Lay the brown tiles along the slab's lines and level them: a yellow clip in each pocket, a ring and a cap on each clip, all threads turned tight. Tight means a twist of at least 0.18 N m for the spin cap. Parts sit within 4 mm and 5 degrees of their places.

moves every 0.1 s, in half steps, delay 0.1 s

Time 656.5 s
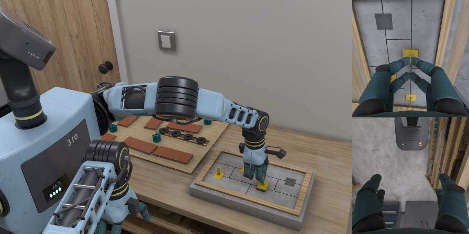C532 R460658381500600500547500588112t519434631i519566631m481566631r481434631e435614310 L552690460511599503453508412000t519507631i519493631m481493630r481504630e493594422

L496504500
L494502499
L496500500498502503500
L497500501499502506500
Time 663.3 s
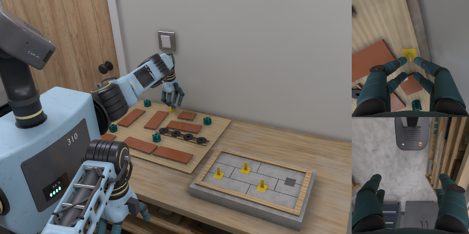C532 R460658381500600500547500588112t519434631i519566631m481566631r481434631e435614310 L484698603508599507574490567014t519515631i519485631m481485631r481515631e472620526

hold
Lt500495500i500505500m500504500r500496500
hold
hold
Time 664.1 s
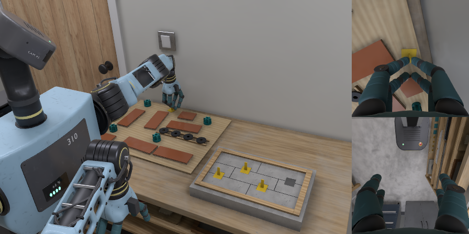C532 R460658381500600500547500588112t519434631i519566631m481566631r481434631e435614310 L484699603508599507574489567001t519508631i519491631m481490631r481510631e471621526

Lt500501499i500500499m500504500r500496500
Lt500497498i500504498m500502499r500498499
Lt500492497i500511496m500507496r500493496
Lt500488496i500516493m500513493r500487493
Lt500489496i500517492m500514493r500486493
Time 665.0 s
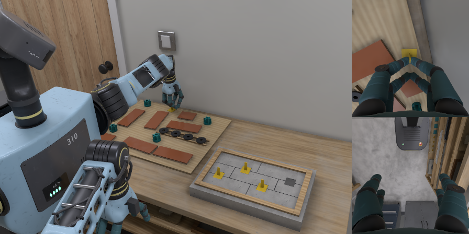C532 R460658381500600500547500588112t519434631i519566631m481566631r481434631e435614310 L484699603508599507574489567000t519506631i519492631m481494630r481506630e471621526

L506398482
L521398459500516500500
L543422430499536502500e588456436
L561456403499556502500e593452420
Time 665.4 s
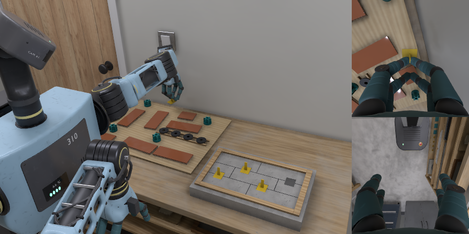C532 R460658381500600500547500588112t519434631i519566631m481566631r481434631e435614310 L485685600508599507575489565000t519506631i519492631m481494630r481506630e480616521

L571480389499566502500
L574492381498570503500
L575498379498570503500
L575498379498572503500
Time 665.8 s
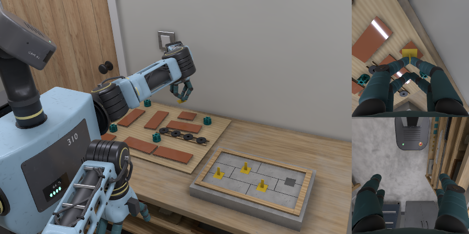C532 R460658381500600500547500588112t519434631i519566631m481566631r481434631e435614310 L495680586509599505591490541000t519506631i519492631m481494630r481506630e496608507

L574500381498572503500
L574500381498572503500e538470406
L574500381498570503500e531472407
L575500379498570503500e524472407
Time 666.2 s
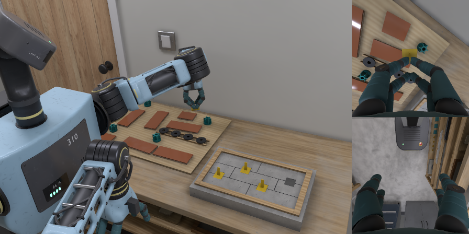C532 R460658381500600500547500588112t519434631i519566631m481566631r481434631e435614310 L508679567508600502600492502000t519506631i519492631m481494630r481506630e505603490

L575498379498572503500
L574498381500572504500
L574498381501572503500
L574498381501570503500e504488414
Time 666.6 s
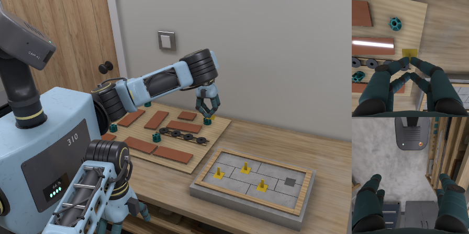C532 R460658381500600500547500588112t519434631i519566631m481566631r481434631e435614310 L522679545506600498590494457000t519506631i519492631m481494630r481506630e509599474

L574498381499570502500e497486417
L574498384499570502500e494490423
L574498384502570501500e492496426
L574498384502570501500e490498429
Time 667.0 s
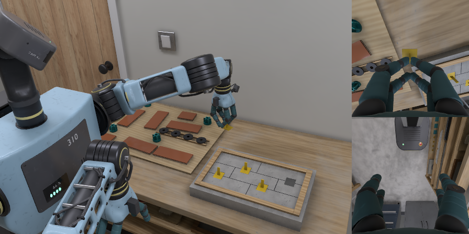C532 R460658381500600500547500588112t519434631i519566631m481566631r481434631e435614310 L535679525503600497566496425000t519506631i519492631m481494630r481506630e509597459

L573498383502568501500e489502436
L573498383500568500500e487504442
L573498383500570500500e487508446
L573498383501570498500e489510455
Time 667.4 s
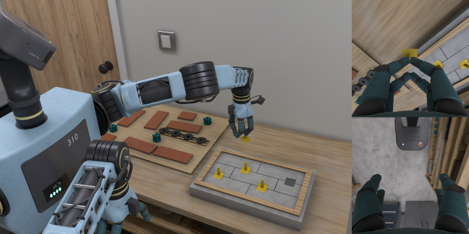C532 R460658381500600500547500588112t519434631i519566631m481566631r481434631e435614310 L548680506501600498531498405000t519506631i519492631m481494630r481506630e507597448

L573498383503570499500e491512460
L574498384503570499500
L573498383501570498500
L571504386501566498500
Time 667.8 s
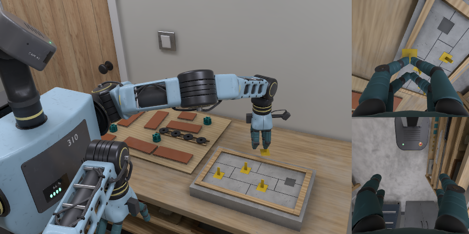C532 R460658381500600500547500588112t519434631i519566631m481566631r481434631e435614310 L561679486500600499490499400000t519506631i519492631m481494630r481506630e505599440

L564512394501562498500
L552526415501548498500
L532542445499528497500e510538506
L516544472e509526512
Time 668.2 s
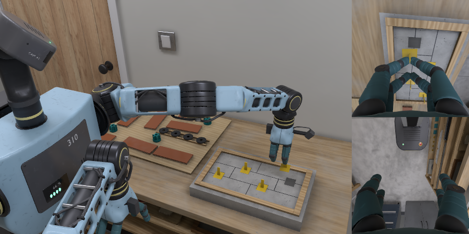C532 R460658381500600500547500588112t519434631i519566631m481566631r481434631e435614310 L572681470500600500458500409000t519506631i519492631m481494630r481506630e506605437

Le507518508
L500512500
hold
hold
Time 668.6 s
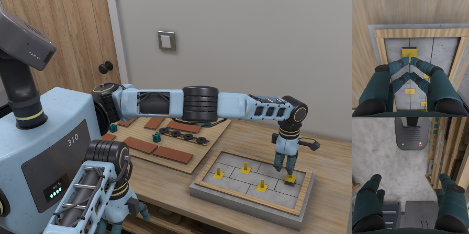C532 R460658381500600500547500588112t519434631i519566631m481566631r481434631e435614310 L575687465501600500451500413000t519506631i519492631m481494630r481506630e507608438

hold
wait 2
L495498501
hold
hold
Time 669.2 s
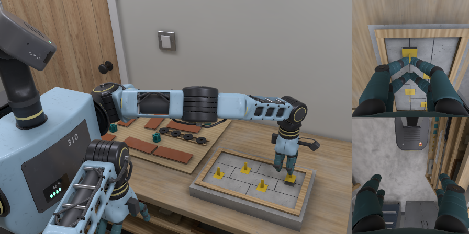C532 R460658381500600500547500588112t519434631i519566631m481566631r481434631e435614310 L575687465501600499451500413000t519506631i519492631m481494630r481506630e507608438

hold
L499504502492500498500
L498512503486498496500
L497516505481498496500
L497516505483498497500
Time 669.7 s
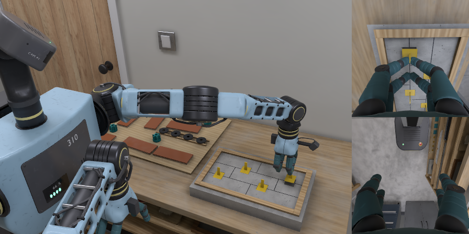C532 R460658381500600500547500588112t519434631i519566631m481566631r481434631e435614310 L575688465502600496451498413000t519506631i519492631m481494630r481506630e507608439

L498512503
L497508501
L497504501
L495502501
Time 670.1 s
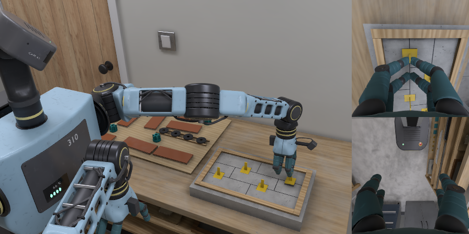C532 R460658381500600500547500588112t519434631i519566631m481566631r481434631e435614310 L575691466503599489452492413000t519506631i519492631m481494630r481506630e508608442

L496500502503500499500
L496500500506500501500
L498498496510500503500
L499500495513500505500t500493497i500514494m500510495r500490495
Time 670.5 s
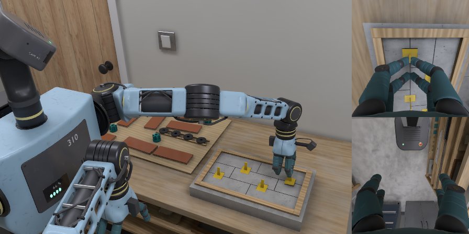C532 R460658381500600500547500588112t519434631i519566631m481566631r481434631e435614310 L575691466503599490452493413000t519506631i519492631m481494630r481506630e508609442

Lt500498499i500505498m500503498r500497498
Lt500501500i500499500m500499500r500501500
Lt500503500i500497500m500497500r500503500
Lt500505500i500495500m500495500r500505500
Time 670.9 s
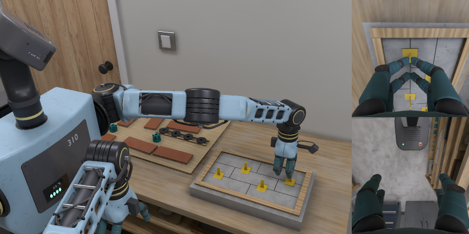C532 R460658381500600500547500588112t519434631i519566631m481566631r481434631e435614310 L575692466501600495452496412000t519506631i519492631m481494630r481506630e508611441

Lt500508499i500493499m500494500r500506500
Lt500506500i500495500m500494501r500506501
hold
hold
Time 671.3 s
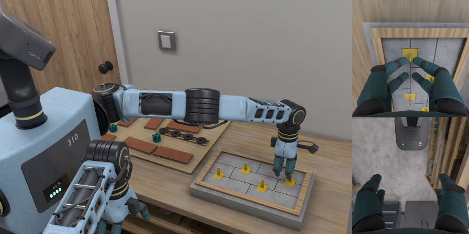C532 R460658381500600500547500588112t519434631i519566631m481566631r481434631e435614310 L575692466501600496452496412010t519513631i519486631m481489630r481511630e508611441

hold
L496476500t500512500i500488500m500487500r500513500
L496456500t500524500i500476500m500475500r500525500e497476498
L493438500t500526500i500474500m500473500r500527500e494466494
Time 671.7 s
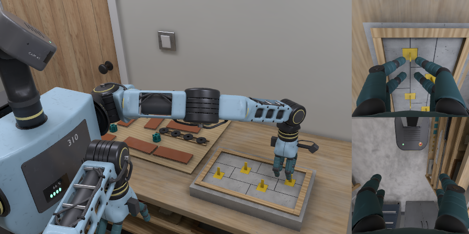C532 R460658381500600500547500588112t519434631i519566631m481566631r481434631e435614310 L575690466501600496452496412024t519520631i519480632m481481631r481519631e508610441

L484436507e491460492
L460450525i500490499e484454484
L429472547502500501500e481454477
L401490563e478450478
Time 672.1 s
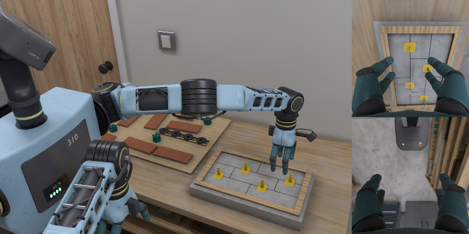C532 R460658381500600500547500588112t519434631i519566631m481566631r481434631e435614310 L572681468501600495452497412068t519542631i519458631m481458631r481542631e506603439

L385498574
L379500578
L378500579
L378502579502498501500e487462506
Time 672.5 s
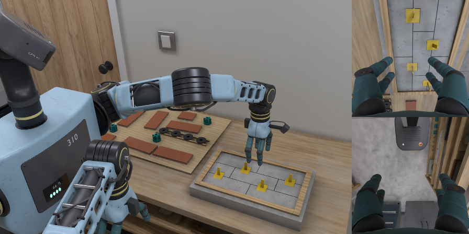C532 R460658381500600500547500588112t519434631i519566631m481566631r481434631e435614310 L554681480501600496452497412069t519543631i519457631m481457631r481542631e502595435

L377502581e492464518
L377502581e496466528
L377502581502500504500e501470535
L378502582e504474541
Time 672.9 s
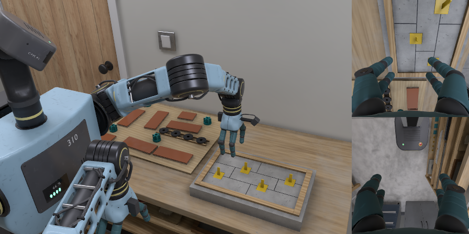C532 R460658381500600500547500588112t519434631i519566631m481566631r481434631e435614310 L534681493502600496453497412069t519543631i519457631m481457631r481542631e500588437

L377502581e506476550
L377502581e507480555
L378502579502498501500e507482564
L376502578e507484571
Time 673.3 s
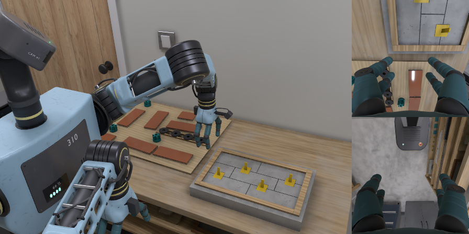C532 R460658381500600500547500588112t519434631i519566631m481566631r481434631e435614310 L514681506501600497452497412069t519543631i519457631m481457631r481543631e500583446

L374504577e507486580
L373504575503500502500e504490585
L371504571
L369502570
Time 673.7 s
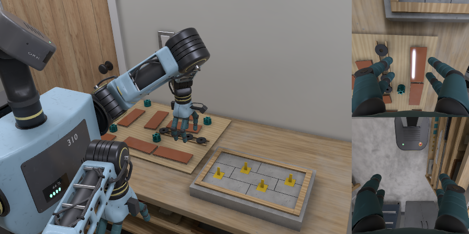C532 R460658381500600500547500588112t519434631i519566631m481566631r481434631e435614310 L494682519501600497453498412069t519543631i519457631m481457631r481543631e501580459

L367502566
L366502563
L365502558503498502500
L364502555e475516603
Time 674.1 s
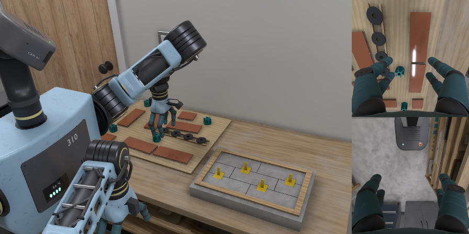C532 R460658381500600500547500588112t519434631i519566631m481566631r481434631e435614310 L475682529501600498453498412069t519543631i519457631m481457631r481543631e500580476

L361502551
L358502549
L357502547
L357502544
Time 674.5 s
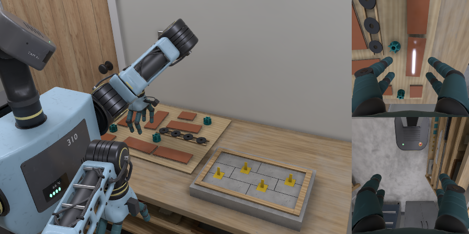C532 R460658381500600500547500588112t519434631i519566631m481566631r481434631e435614310 L450683538501600498454499411069t519543631i519457631m481457631r481543631e495583494

L356502541503500502500
L357502539
L358504538
L368512537
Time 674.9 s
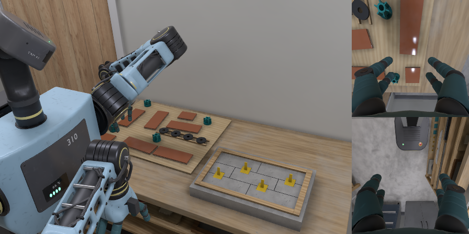C532 R460658381500600500547500588112t519434631i519566631m481566631r481434631e435614310 L427684545501600499454500411069t519543631i519457631m481457631r481543631e487593510

L382526531
L415542522
L449552512
L475542507
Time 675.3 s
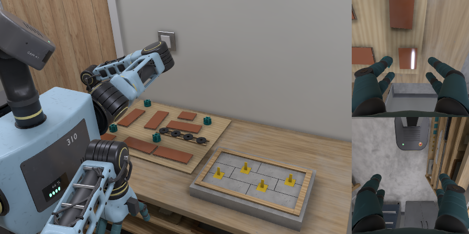C532 R460658382500600500547500588112t519434631i519566631m481566631r481434631e435614310 L409688550501600499454500411069t519543631i519457631m481457631r481543631e477608523

hold
hold
hold
hold
L500516500
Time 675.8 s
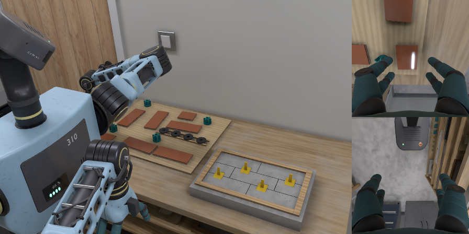C532 R460658381500600500547500588112t519434631i519566631m481566631r481434631e435614310 L408693550500600500454500411069t519543631i519457631m481457631r481543631e474612524

L502534501502498501500
L502542501
L502540501
L498536499
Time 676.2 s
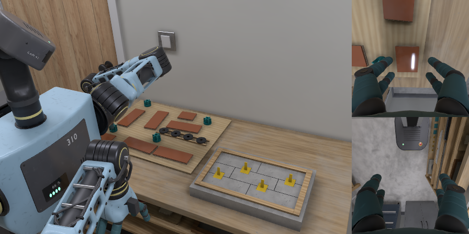C532 R460658381500600500547500588112t519434631i519566631m481566631r481434631e435614310 L408697551500600500454500411069t519543631i519457631m481457631r481543631e474613525

L498532499
L499522497
L499512497
L495504493
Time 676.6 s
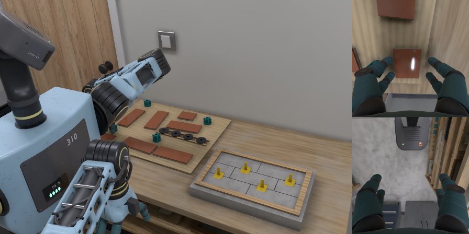C532 R460658381500600500547500588112t519434631i519566631m481566631r481434631e435614310 L408702551500600500455500411069t519543631i519457631m481457631r481543631e473615525

L491500488
L488498484
L488498481
L488498481
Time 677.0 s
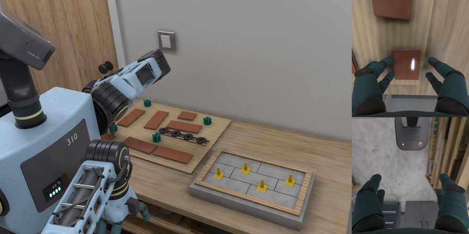C532 R460658381500600500547500588112t519434631i519566631m481566631r481434631e435614310 L408703549500600501454500411070t519543631i519457631m481457631r481543631e472615525

L488500481
L492500486
L495500493
L501500503
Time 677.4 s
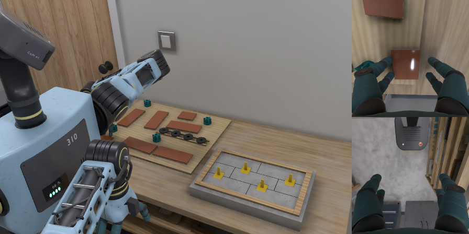C532 R460658381500600500547500588112t519434631i519566631m481566631r481434631e435614310 L406703547500600501454500411070t519543631i519457631m481457631r481543631e472616526

L504502509
L505506512
L504508509
L501506505
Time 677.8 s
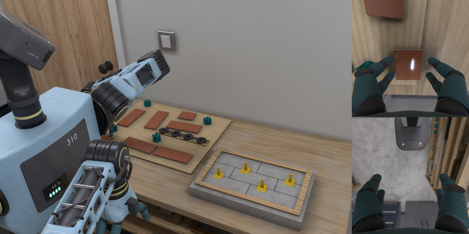C532 R460658381500600500547500588112t519434631i519566631m481566631r481434631e435614310 L407703547500600500454500411070t519543631i519457631m481457631r481543631e472616526

hold
hold
L498500499
Lt500488500i500512500m500512500r500488500
hold
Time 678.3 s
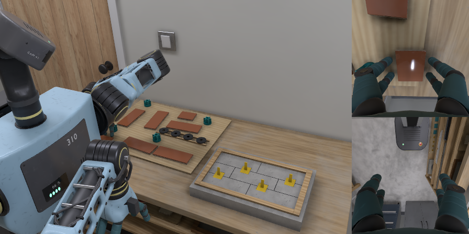C532 R460658381500600500547500588112t519434631i519566631m481566631r481434631e435614310 L407704548500600500454500411069t519542631i519457631m481457631r481542631e472616526

Lt500489500i500512500m500511500r500489500
Lt500498499i500506499m500505499r500495499
Lt500492499i500515498m500514498r500487498
Lt500486497i500524495m500523495r500478495
hold
Li500522495r500478495
hold
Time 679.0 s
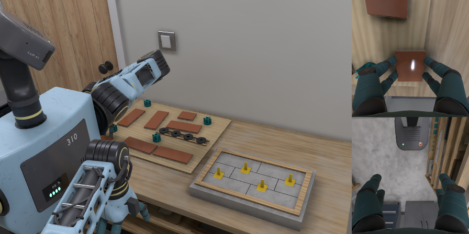C532 R460658381500600500547500588112t519434631i519566631m481566631r481434631e435614310 L407704548500600500454500411052t519534631i519465631m481466631r481534631e472616526

hold
L498470499
L498440499
L509404496
L526388492
L561406482
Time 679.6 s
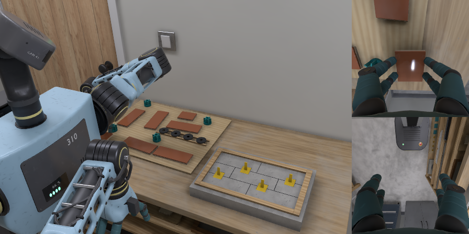C532 R460658382500600500547500588112t519434631i519566631m481566631r481434631e435614310 L407697548499600501455500411052t519534631i519465631m481466631r481534631e474612524

L596438475
L623472467
L636488465498502499500e558404411
L638496465
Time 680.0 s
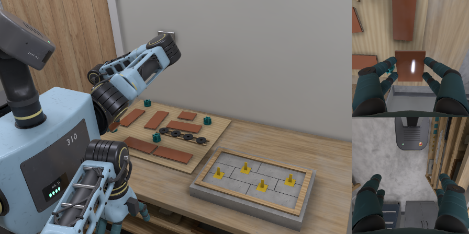C532 R460658381500600500547500588112t519434631i519566631m481566631r481434631e435614310 L421684545499600501455501411052t519534631i519465631m481466631r481534631e484598515

L638498465
L638498462
L637498459
L636498454499502497500
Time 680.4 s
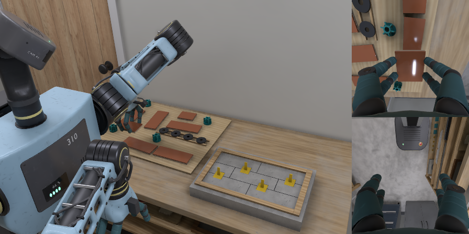C532 R460658381500600500547500588112t519434631i519566631m481566631r481434631e435614310 L441684540499600501454500411052t519534631i519465631m481466631r481534631e493585499

L633498450
L630498444
L627498437
L624498431e510486395
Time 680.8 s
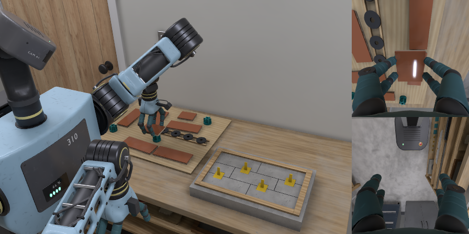C532 R460658381500600500547500588112t519434631i519566631m481566631r481434631e435614310 L464684533499600501453501412052t519534631i519465631m481466631r481534631e498580481

L620498424e505490396
L616498419e500494396
L612498415499502497500e496500396
L609498408e490504397
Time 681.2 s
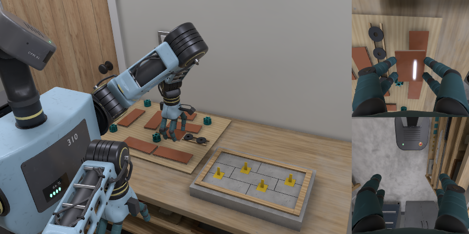C532 R460658381500600500547500588112t519434631i519566631m481566631r481434631e435614310 L488684520499600501453501412052t519534631i519465631m481466631r481534631e500578463

L606498402e485508399
L603496398e481512401
L600498396e477516408
L600498396e476520417
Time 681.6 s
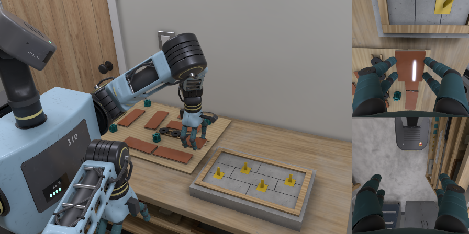C532 R460658381500600500547500588112t519434631i519566631m481566631r481434631e435614310 L506684504500600501453501412052t519534631i519465631m481466631r481534631e498580446

L595500400e478522427
L579504416
L558512436
L534510462
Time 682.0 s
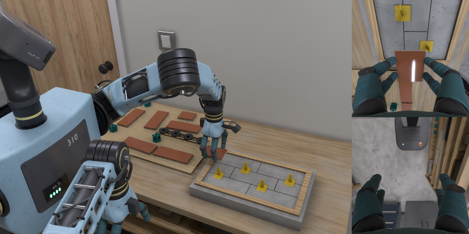C532 R460658381500600500547500588112t519434631i519566631m481566631r481434631e435614310 L522684488500600501453501412052t519534631i519465631m481466631r481534631e495583432

hold
hold
L500498500498502499500
hold
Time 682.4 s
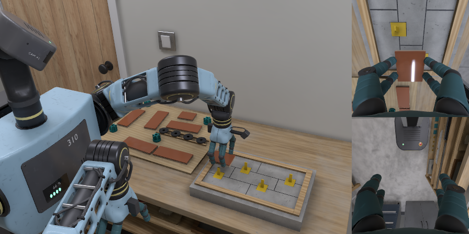C532 R460658381500600500547500588112t519434631i519566631m481566631r481434631e435614310 L527686483500600501453501412052t519534631i519465631m481466631r481534631e495585430

hold
hold
hold
L496514500
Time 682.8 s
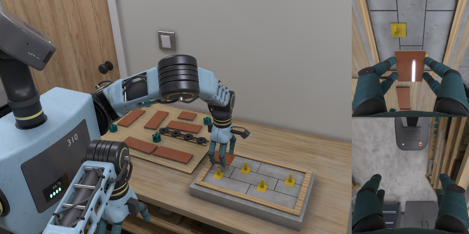C532 R460658381500600500547500588112t519434631i519566631m481566631r481434631e435614310 L527686483500600500452500412052t519534631i519465631m481466631r481534631e495585431

L496528500
L496538500
L497536498
L495532497501500498500
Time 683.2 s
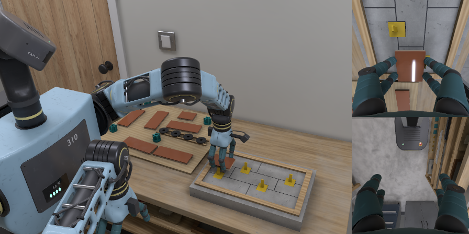C532 R460658381500600500547500588112t519434631i519566631m481566631r481434631e435614310 L527691484500600500452500412052t519534631i519465631m481466631r481534631e496587431

L496526495
L495520497
L497516498t500490499i500517497m500517497r500484497e508506507
L497510501t500497499i500506499m500506499r500494499
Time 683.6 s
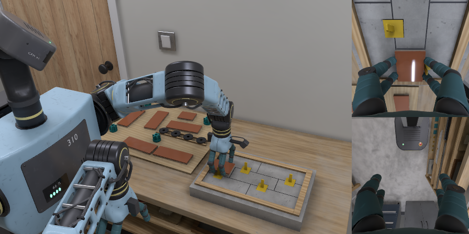C532 R460658381500600500547500588112t519434631i519566631m481566631r481434631e435614310 L526695483501600501452501412052t519534631i519465631m481466631r481534631e498590432

Lt500501500i500499500m500499500r500501500
L497500501t500503500i500497500m500497500r500503500
Lt500505500i500495500m500495500r500505500
Lt500506500i500494500m500494500r500506500
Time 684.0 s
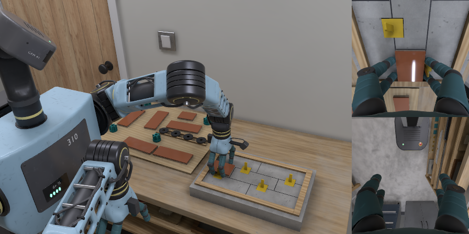C532 R460658381500600500547500588112t519434631i519566631m481566631r481434631e435614310 L526697483501600501452501412057t519536631i519463631m481463631r481537631e499590433

Li500496500m500496500r500504500
Lt500502500i500498500
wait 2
L498478499t500502500i500498500m500498500r500502500
L498458499
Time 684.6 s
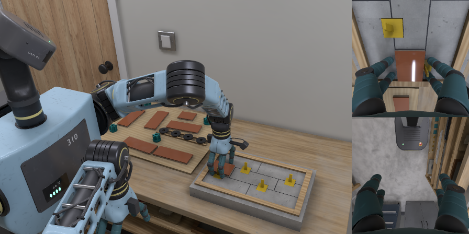C532 R460658381500600500547500588112t519434631i519566631m481566631r481434631e435614310 L526696483501600501452501412066t519541631i519459631m481459631r481541631e499590433

L497440501r500502500
L492438507500502500500
L478450529500510500500
L461468556499522502500e502472536
